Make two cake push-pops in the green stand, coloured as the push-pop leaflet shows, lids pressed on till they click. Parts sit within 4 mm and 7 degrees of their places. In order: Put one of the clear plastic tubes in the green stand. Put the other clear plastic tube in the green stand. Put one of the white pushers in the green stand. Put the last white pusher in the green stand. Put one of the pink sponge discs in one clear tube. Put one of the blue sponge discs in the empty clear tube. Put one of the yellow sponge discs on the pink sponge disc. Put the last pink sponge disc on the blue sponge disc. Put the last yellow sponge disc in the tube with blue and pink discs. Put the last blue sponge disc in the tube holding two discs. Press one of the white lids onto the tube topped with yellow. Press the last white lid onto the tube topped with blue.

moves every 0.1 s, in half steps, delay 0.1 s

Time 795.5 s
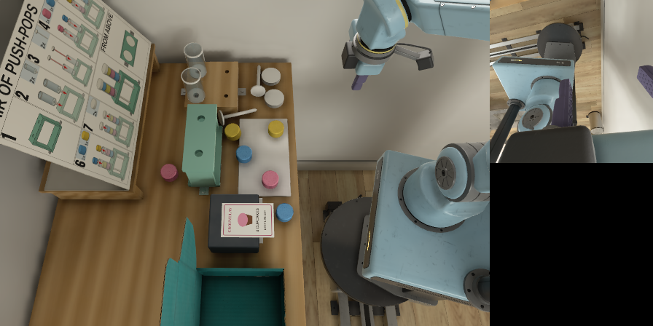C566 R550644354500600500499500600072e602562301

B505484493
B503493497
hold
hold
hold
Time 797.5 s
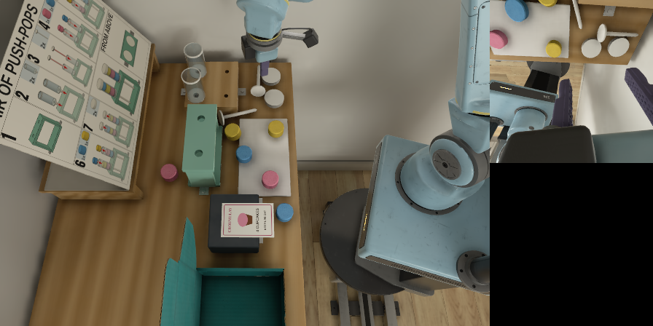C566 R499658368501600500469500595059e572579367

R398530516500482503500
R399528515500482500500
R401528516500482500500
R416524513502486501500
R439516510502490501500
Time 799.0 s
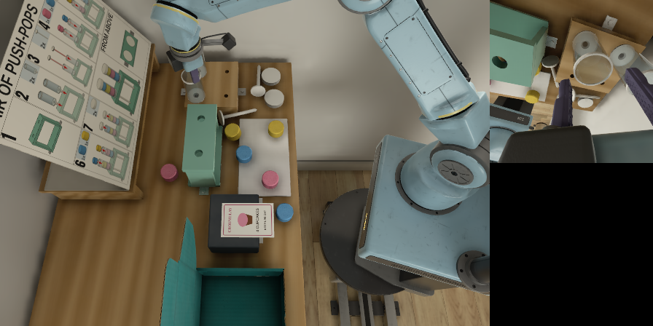C566 R465672373500600500450500587059e544602372

R498536503
R498530503e496518515
R499516502e499512512
Re502504504
R500500500
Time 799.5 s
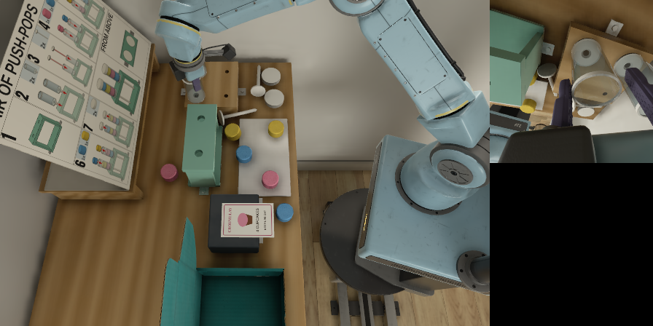C566 R465679374500600500450500587059e543605374

R500500500499500502486
hold
hold
hold
R500500500500500500494
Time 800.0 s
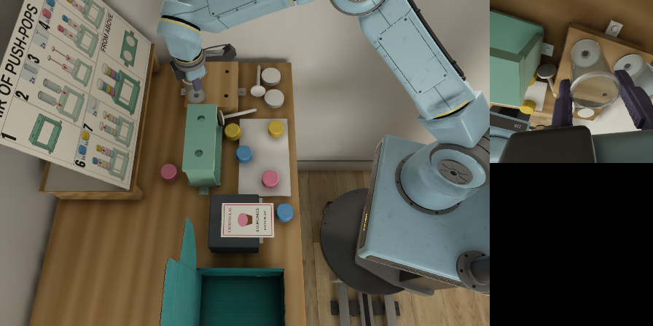C566 R465679374500600500451500587047e543605375

hold
hold
hold
R500484500
R501466498
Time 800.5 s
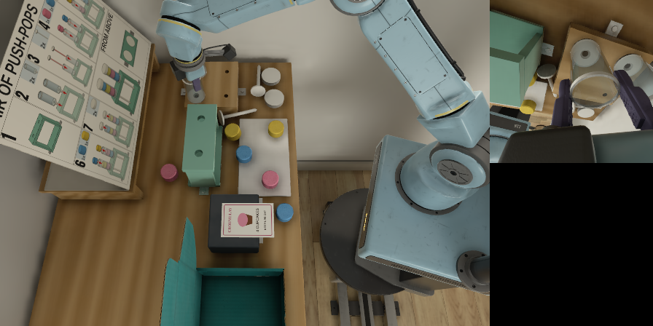C566 R465678374500600500451500587047e543605374

R504442488
R507428475
R511418463
R513420454
R514428440
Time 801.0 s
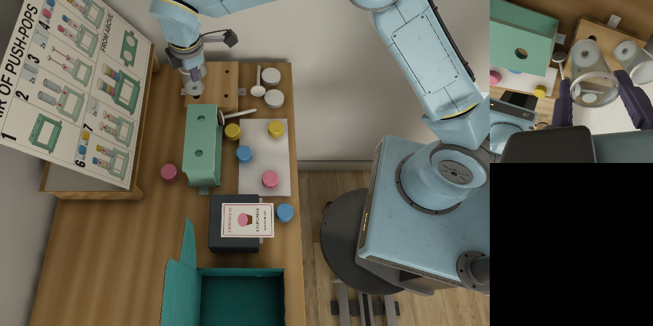C566 R467659367499600500451500587047e548595367

R514442427
R516472421e512472471
R518496422e509480479
R514512440
R510518462
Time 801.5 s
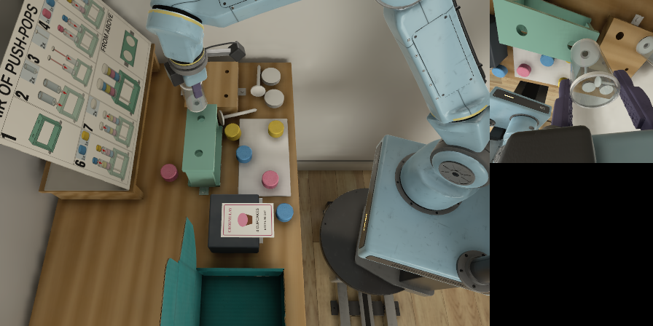C566 R471652347500600500450500587047e551587360

R504514485
R501504496
hold
R500500500
R500502500
R502512501
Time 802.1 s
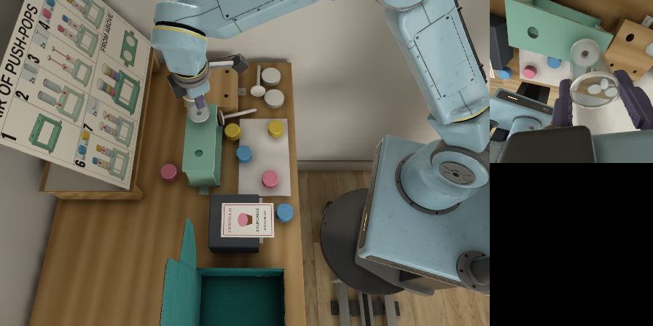C566 R472654345500600500450500587047e551587359

R502524501
R502528501
R500526500
R500516500
hold
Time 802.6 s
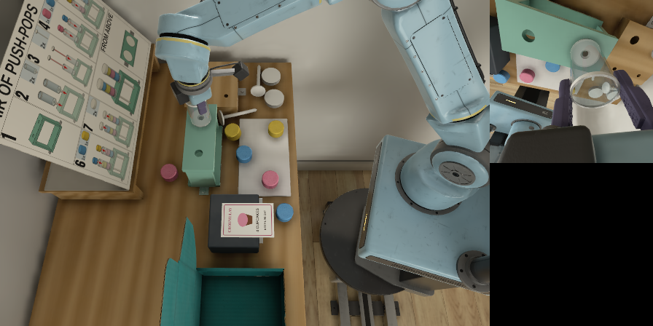C566 R472660345500600500450500587047e550589361

hold
R500500500501500498510
hold
hold
hold
R500498500
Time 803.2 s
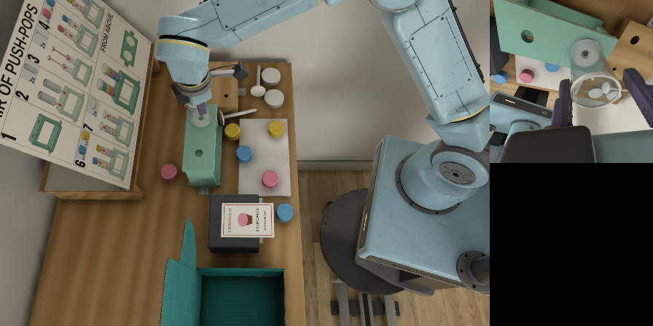C566 R472660345500600500450500587057e550589360

R500484497
R501466498
R498450519
R493444545500500500503
R488466574
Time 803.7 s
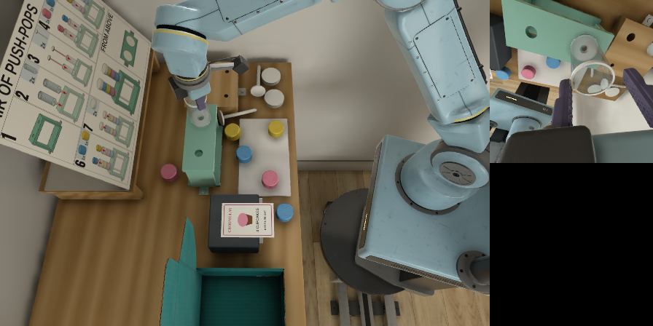C566 R472652348500600500450500587057e551587359

R487498591e496524538
R489526598
R490542594
R488548587
R486550589
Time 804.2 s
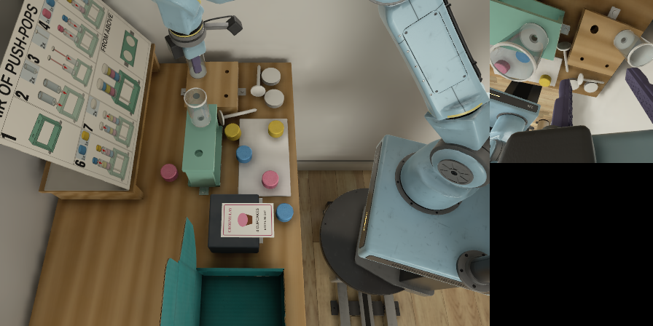C566 R468655372500600500450500587060e549595370

R487550584
R489546575
R491538559
R493526541
R497512520
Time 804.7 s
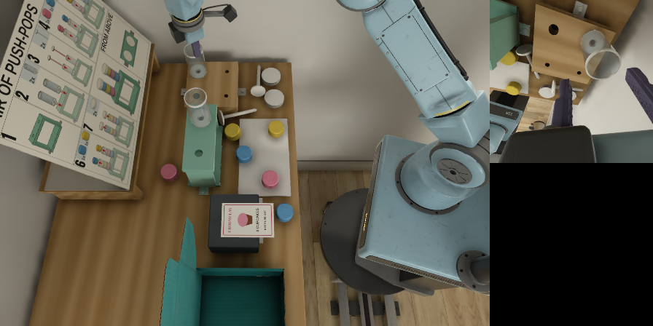C566 R465667391500600500450500587060e544606377

hold
hold
hold
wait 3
R500500497
hold
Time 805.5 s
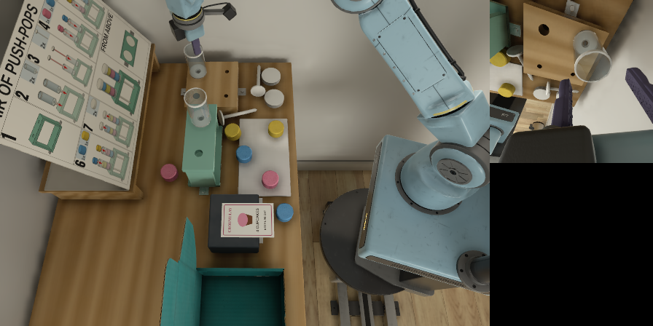C566 R465668393500600500450500587060e544606377

hold
hold
R502514501
R502528501e503514515
R499536504e500518516
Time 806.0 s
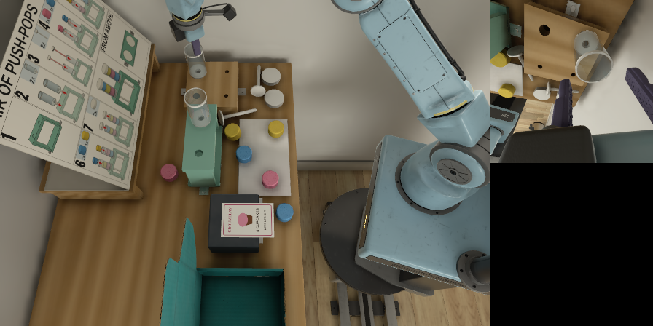C566 R465670393500600500450500587060e545607378

R498536506
R498534503
R498530503
R500518503
hold
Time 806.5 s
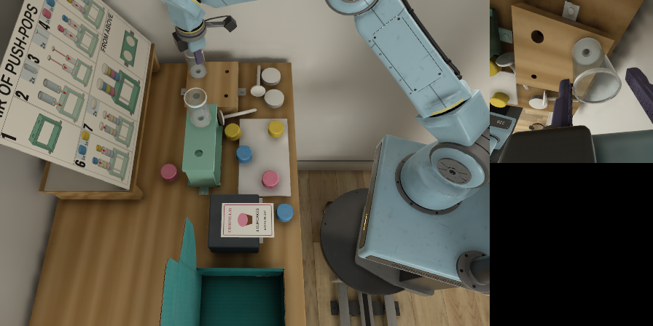C566 R465679394500600500450500587060e543611380

hold
R500500500499500502485
hold
R499500502
hold
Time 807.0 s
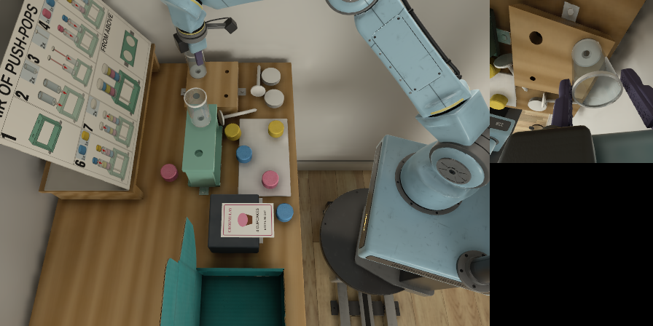C566 R465679394499600500450500587047e544611381

R500500500501500498494
hold
hold
hold
R500482500
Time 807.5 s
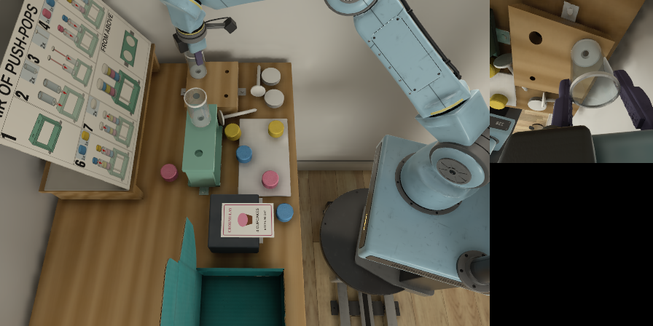C566 R465679394500600500450500587047e543611380

R498464496
R493442479
R488430460
R482422445
R480422438
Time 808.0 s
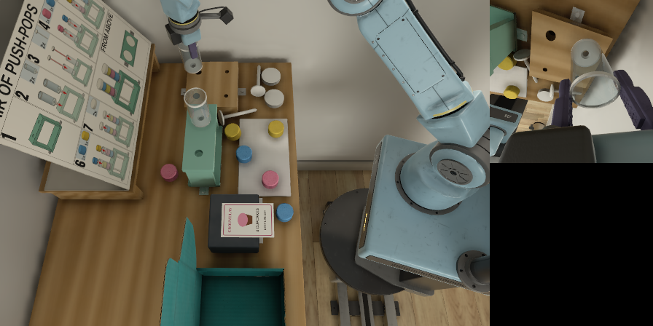C566 R462664386500600500450500587047e543605373

R479420436
R481424434
R480424431e483488454
R480432428500502500500
R484440424
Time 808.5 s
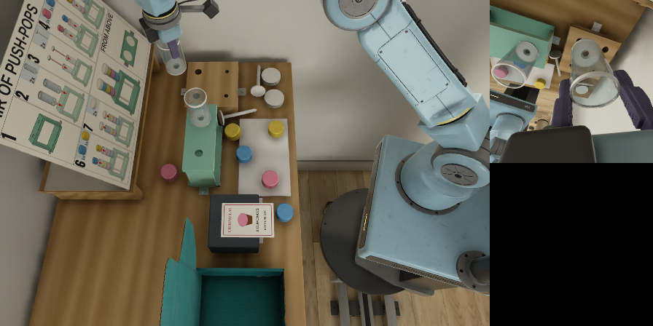C566 R457643368500600500451500587047e538600360

R487450413
R490470406
R494492401
R501518402
R510538406
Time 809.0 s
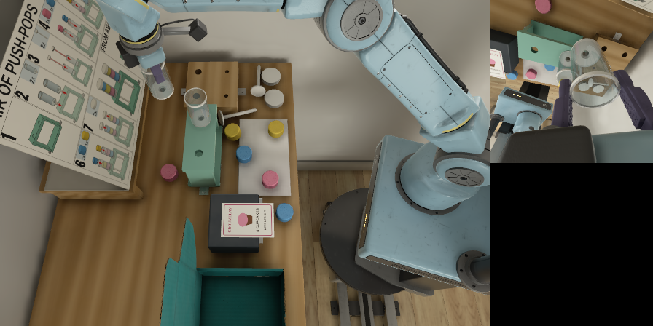C566 R455637343500600500451500587047e536596347

R524550415e518480499
R536552422
R551550441
R561546454
R555532475
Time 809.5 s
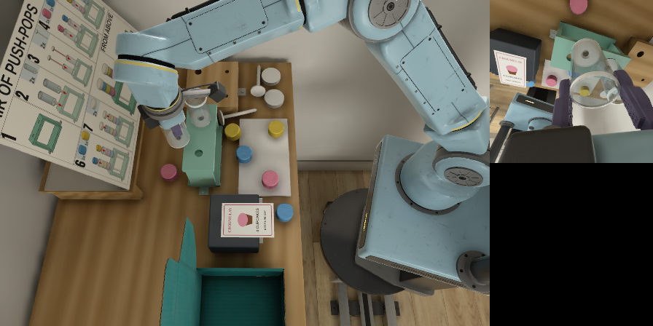C566 R466651324500600500451500587047e543589348

R540520488
R521510496
R508504499500498500500
hold
hold
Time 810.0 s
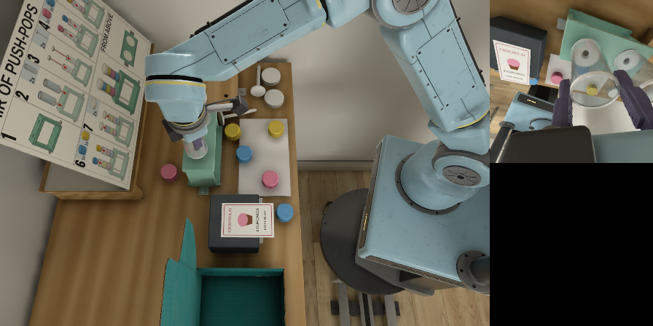C566 R472654322500600500451500587047e547586349

hold
hold
R499500502
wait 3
R500508500
R502516501497500500500
R502522501
R500522500
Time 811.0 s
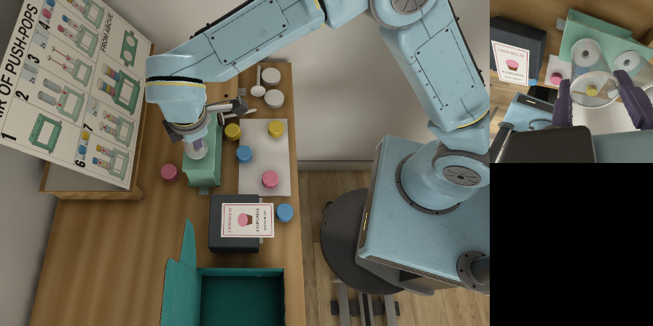C566 R472656323500600499451501587047e547587350

R500522497
R500518500
R500510500
R500504500
hold
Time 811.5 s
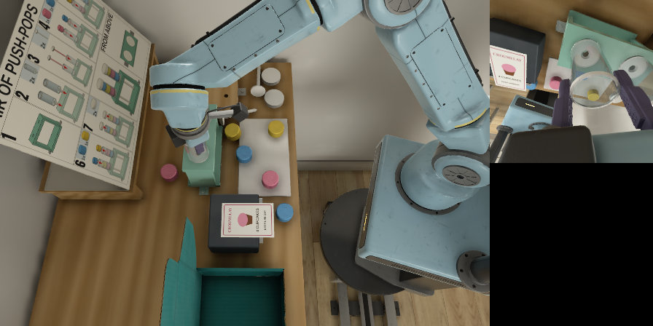C566 R472660323500600499451501587047e546587351

hold
R500502500500500500510
hold
hold
hold
